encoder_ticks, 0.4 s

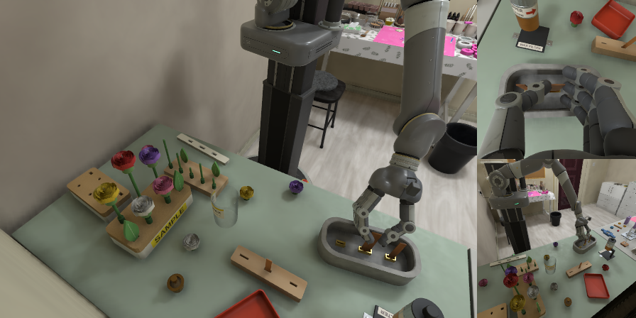R joints -87 65 -20 88 125 -25 33, 413 612 96, 64 17 -75, 34 -94 8, 19, tips 0 -21 175, 30 19 177, 0 21 178, -30 19 177. Torso joints 937. Camera 885 583 683, -52 -48 -70, -68 74 0
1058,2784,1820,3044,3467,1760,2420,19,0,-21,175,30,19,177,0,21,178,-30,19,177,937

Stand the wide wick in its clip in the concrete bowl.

1057,2796,1819,3037,3464,1764,2427,4,0,-18,174,30,20,177,0,16,177,-30,20,177,937
